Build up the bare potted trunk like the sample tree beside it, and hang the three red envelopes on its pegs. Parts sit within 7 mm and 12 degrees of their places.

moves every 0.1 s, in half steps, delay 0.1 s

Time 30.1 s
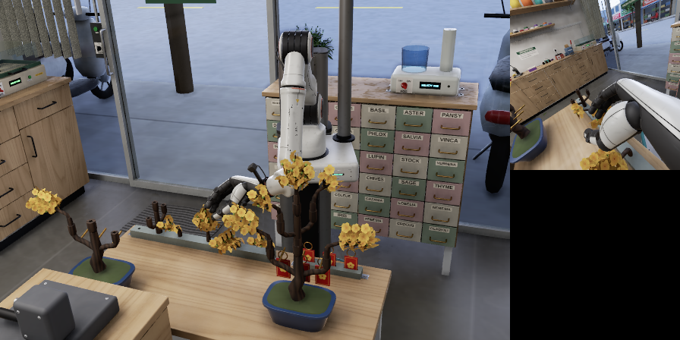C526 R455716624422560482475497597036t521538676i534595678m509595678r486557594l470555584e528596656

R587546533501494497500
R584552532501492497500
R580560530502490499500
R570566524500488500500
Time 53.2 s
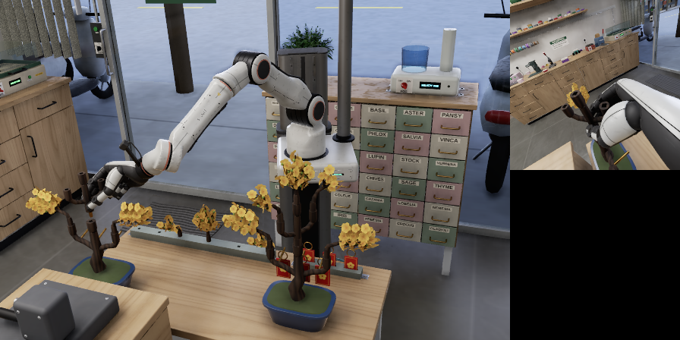C526 R366686594429561464456502590014t521548676i534581677m509585678r485560580l469559572e493610660

R502514499
R503512501
R503506501
hold
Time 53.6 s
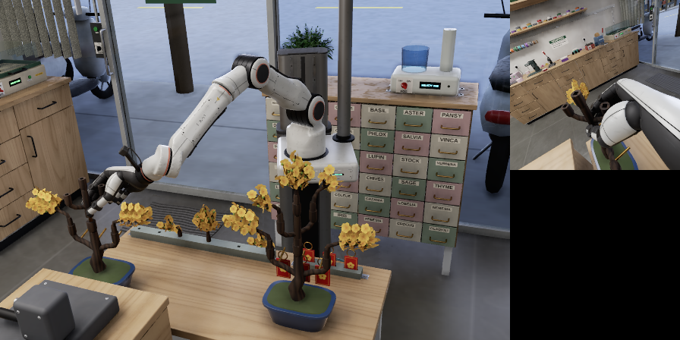C526 R366690593429561464456502590014t521547676i533581677m508585678r485560580l469559572e492613658

hold
R502508503t502522493i499492497m500488495
R502518503t500507498i500497499m500496498
R504520502t500499500i500501500m500501500
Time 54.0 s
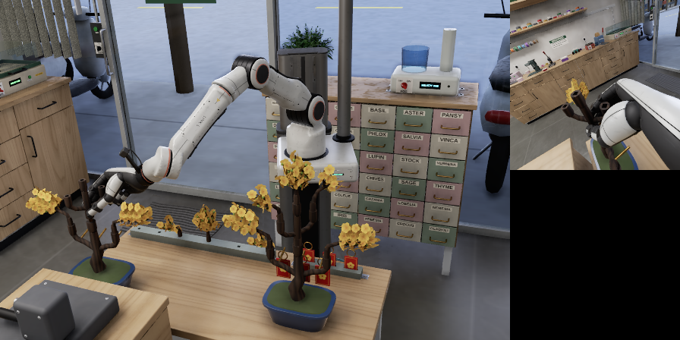C526 R366691593429560464455502590014t521547676i533581677m509585678r485560580l469559572e492613658

R504510502t500499500i500502500
Rt500499500i499502500m500502500
Rt500498500i500502500m500502500
Rt500495500i500507500m500506500r500499502l500499502
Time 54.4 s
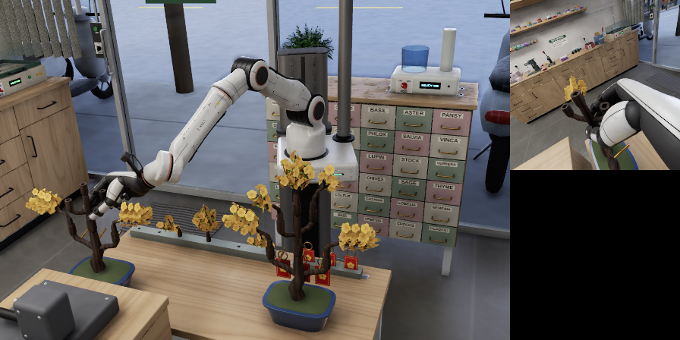C526 R366694593429560463455502590019t521545676i533584678m509587678r485560580l469559572e491614657

Rt500492500i500509500m500507500r501496504l500499504
Rt501495500i500508500r500498508l500498504
Rt501498500r500499506l501498508
R508492505t501500500i501503500m500502499r500500504
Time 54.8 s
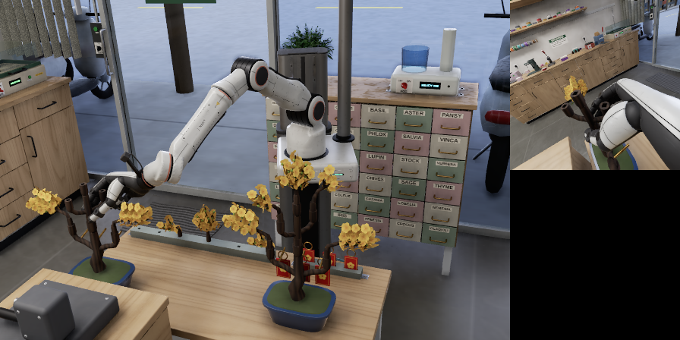C526 R366694593429560464455502590034t521538676i533593678m509594678r486557586l468557577e491614657

R522480512r500500503l501501504
R537468521m500501500r500500503l501500502
R548464527500498500500r500500503l501500502
R551474529500496500500r500500503
